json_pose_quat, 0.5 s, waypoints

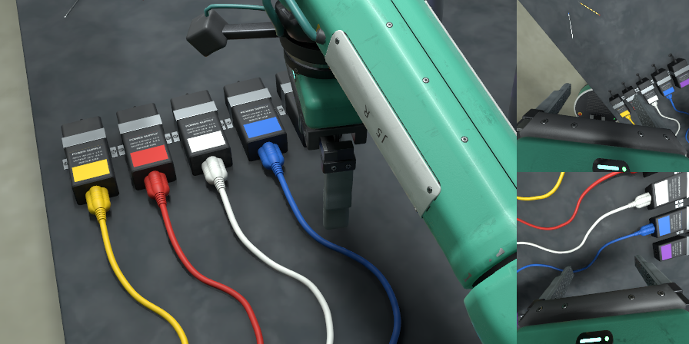R 507 -304 100, -2 4 -100, 80 60 1, 110. L 629 61 200, 0 0 -100, 0 -100 0, 110. Camera 35 -548 624, 59 39 -70, 48 -87 -8
{"right": {"position": [0.507, -0.304, 0.100], "rotation": [0.015, -0.449, -0.893, -0.013], "gripper": 0.110}, "left": {"position": [0.629, 0.061, 0.200], "rotation": [0.001, -1.000, 0.000, 0.001], "gripper": 0.110}}

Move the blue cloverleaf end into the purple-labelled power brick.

{"right": {"position": [0.540, -0.262, 0.090], "rotation": [0.017, -0.715, -0.699, -0.008]}, "left": {"rotation": [0.001, -1.000, 0.000, 0.000]}}
